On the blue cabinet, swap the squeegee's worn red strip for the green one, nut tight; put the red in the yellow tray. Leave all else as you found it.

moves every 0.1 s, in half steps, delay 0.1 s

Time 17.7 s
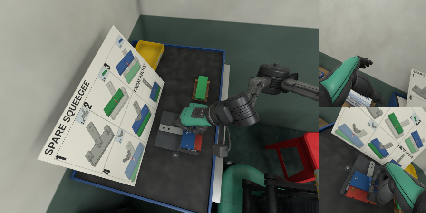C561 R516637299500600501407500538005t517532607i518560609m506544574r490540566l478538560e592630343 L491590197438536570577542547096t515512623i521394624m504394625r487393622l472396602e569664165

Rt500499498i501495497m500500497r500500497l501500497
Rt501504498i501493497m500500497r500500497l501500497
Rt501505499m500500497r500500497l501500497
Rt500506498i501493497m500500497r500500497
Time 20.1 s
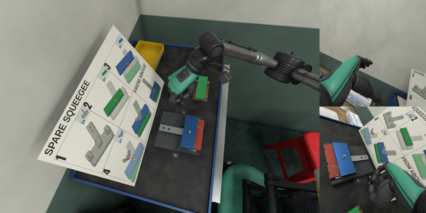C561 R510639330501600500410501455005t518532607i519558609m506545563r489543556l478541551e605627352 L491590198438536570578542547096t515512623i521394624m504394625r487393622l472396602e569664165

R502546500
R502536498
R500526498
R500518500
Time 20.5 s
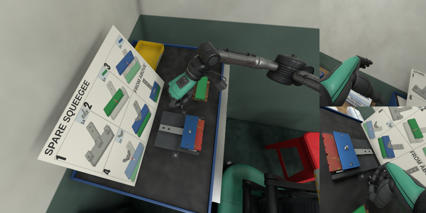C561 R510647330501600500410501456005t518532607i519558609m506545563r489543556l478541551e608629352 L491590198438536570578542547096t515512623i521394624m504394625r487393622l472396602e569664165

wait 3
Rt500502499i501493497
R500502500t500501499i500498499
R500500500t500499500i500501500
R500496500t500498500i500502500
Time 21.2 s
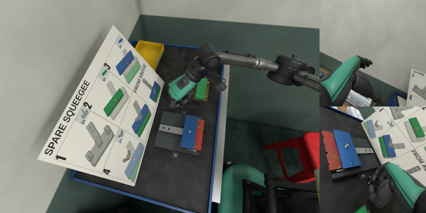C561 R510647330500600500410500456005t518532607i519559608m506545563r489543556l478541551e608629352 L491590197438536570578542547096t515512623i521394624m504394625r487393622l472396602e569664165

R500482500500508500500t500497500i500502500
R500466500500516500500t500497500i500503500m500500501
R500446500502524500500t499493500i499509500m500499505r500498503l501498503e495476507
R501434494502530500500t498489500i497514499m500500506r500498506l501498505
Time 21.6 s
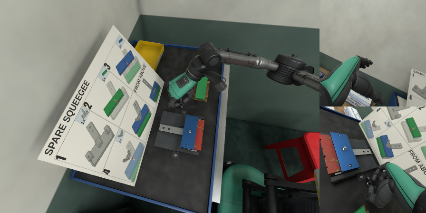C561 R510644330500600500408500460009t518529607i519561608m506545563r489543556l478541551e608628352 L491590198438536570578542547096t515512623i521394624m504394625r487393622l472396602e569664165

R508428475500542502500t497487504i497517501m500500506r500499504
R515436450500550502500t497485512i497517510m500500506r500500502
R523458427502552500500t499486516i499514515m500499505r500500502l500500502
R528484413500548500500t500491510i499508511
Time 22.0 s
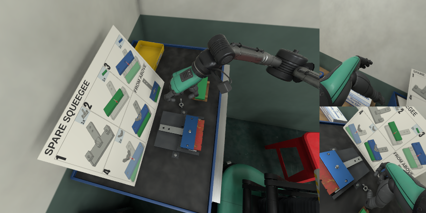C561 R511631325500600500401500488033t515514612i516581612m506544571r490541561l479539556e605624353 L491590198438536570578542547096t515512623i521394624m504394625r487393622l472396602e569664165

R526498415500540500500r500500502
R521500430500534500500t500499500r500500502l501500502
R515506452500522500500r500500502
R509512473500512500500r500500502
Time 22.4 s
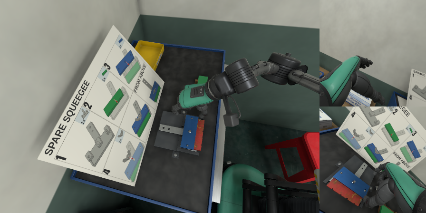C561 R516628308500600501402500518046t515505622i515589623m506543574r490541563l478539558e598625349 L491590197438536570578542547096t515512623i521394624m504394625r487393622l472396602e569664165

R505510487500506498500l500500501
Rr500499501
R500500500
hold
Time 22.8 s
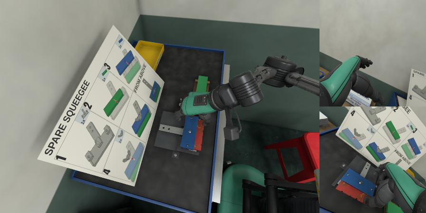C561 R517630304500600501403500524046t515505622i515589623m506543574r490541565l479539559e596626347 L491590198438536570578542547096t515512623i521394624m504394625r487393622l472396602e569664165

R500502498t500502498i500497496
R499514488t500505493i500495493
R496530476498498500500i500496492
R495540470t500505491i500496492
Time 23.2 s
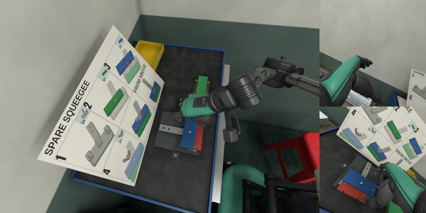C561 R517633302500600500403500523039t515509617i515583616m506543574r490540566l478539560e596627347 L491590198438536570578542547096t515512623i521394624m504394625r487393622l472396602e569664165

R495544474t500505492i500496493
R499538486t501505493i501496494
R502530496t501505495i501496496
R502514502t501504497i501496498
